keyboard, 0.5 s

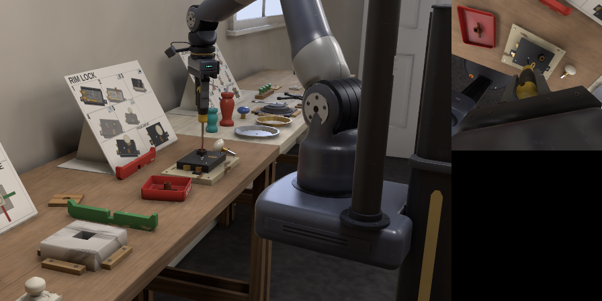R -59 301 1545, 0 100 2, -36 -2 93, 33. Base. Camera 1266, 1 27 96, 100 -2 0

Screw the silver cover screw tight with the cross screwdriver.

> d5 r3 s1 q54 l1 x33
